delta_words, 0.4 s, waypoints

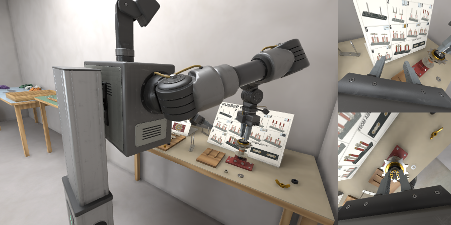R 400 324 780, 0 100 0, 26 0 -97, 24. L 254 327 944, 85 49 18, 21 0 -98, 50. Base. Camera 488, 1 27 96, 100 -5 0

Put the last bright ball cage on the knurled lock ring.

R left 1 down 12 tipaway 0 close 11 L right 0
